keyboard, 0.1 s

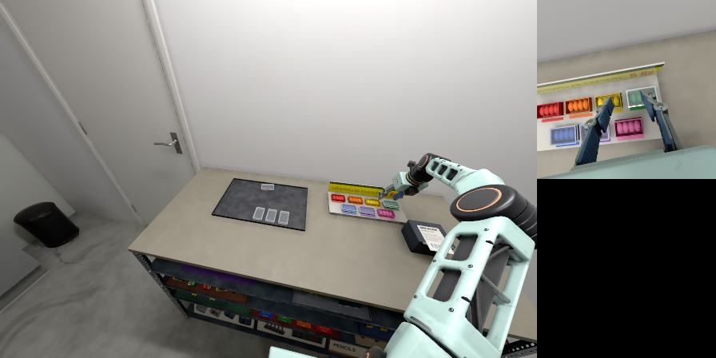R 578 582 640, 4 90 43, 100 0 -9, 60. Base. Camera 665, 0 60 80, 100 0 0

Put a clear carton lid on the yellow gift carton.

> a29 s4 q5 z17
